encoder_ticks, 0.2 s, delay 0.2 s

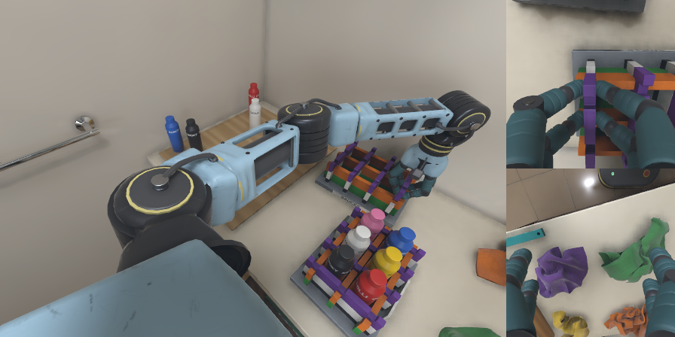R joints -8 126 23 119 -53 83 127, 378 -286 1163, 0 0 -100, 0 100 0, 112, tips 19 -66 131, 19 66 131, -19 66 131, -19 -66 131. L joints 81 25 -75 52 -103 94 134, 616 226 996, 0 0 -100, -32 95 0, 5, tips 18 10 130, 19 -11 131, -19 -11 130, -19 10 130. Torso joints 749. Base. Head 62 45. Camera 92 72 1452, 33 62 -71, 88 -47 0
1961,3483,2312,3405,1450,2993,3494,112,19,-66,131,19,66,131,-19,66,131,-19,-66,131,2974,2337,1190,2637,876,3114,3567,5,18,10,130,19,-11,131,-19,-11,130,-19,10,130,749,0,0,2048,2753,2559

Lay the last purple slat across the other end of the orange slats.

1960,3484,2312,3405,1451,2993,3494,112,19,-66,131,19,66,131,-19,66,131,-19,-66,131,2965,2350,1195,2654,881,3106,3567,0,18,-19,113,19,32,94,-19,30,95,-19,-30,98,749,0,0,2048,2752,2559
